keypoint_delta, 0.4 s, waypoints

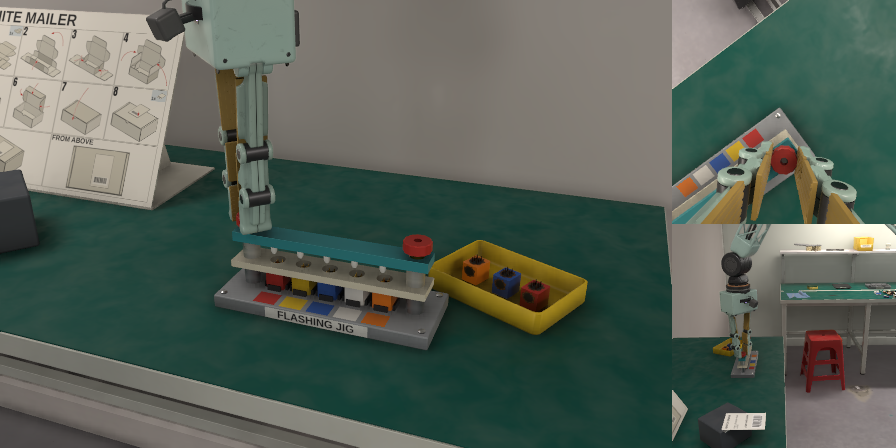R -99 306 712, 0 100 0, -42 0 91, 27. Camera 416, 0 42 91, 100 1 0

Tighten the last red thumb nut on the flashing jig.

R500500500472500507528500493
